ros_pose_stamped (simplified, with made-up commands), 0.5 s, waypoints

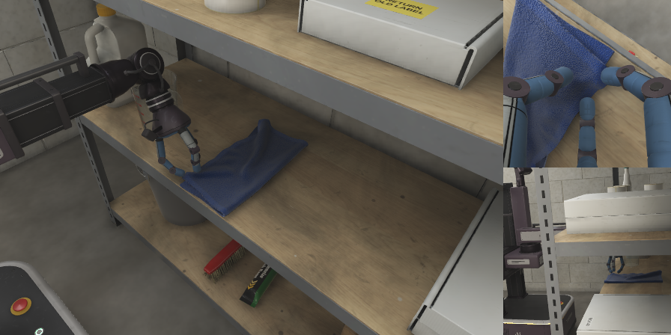R 638 -142 557, -3 -53 -85, 3 85 -53, 34, tips 0 -25 147, 22 12 147, -21 12 147. Camera 223 -709 1176, 55 50 -67, 67 -74 1
pose: {position: {x: 0.6383, y: -0.1419, z: 0.5571}, orientation: {x: -0.017, y: -0.961, z: 0.276, w: 0.008}}
gripper: {position: 0.0337}
thumb: {thumb_x: 0.0000, thumb_y: -0.0251, thumb_z: 0.1469}
index: {index_x: 0.0216, index_y: 0.0125, index_z: 0.1466}
middle: {middle_x: -0.0212, middle_y: 0.0125, middle_z: 0.1467}

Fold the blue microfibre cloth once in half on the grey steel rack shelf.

pose: {position: {x: 0.6351, y: -0.1438, z: 0.5460}, orientation: {x: -0.031, y: -0.973, z: 0.228, w: 0.010}}
gripper: {position: 0.0339}
thumb: {thumb_x: 0.0000, thumb_y: -0.0256, thumb_z: 0.1470}
index: {index_x: 0.0219, index_y: 0.0130, index_z: 0.1467}
middle: {middle_x: -0.0214, middle_y: 0.0127, middle_z: 0.1468}
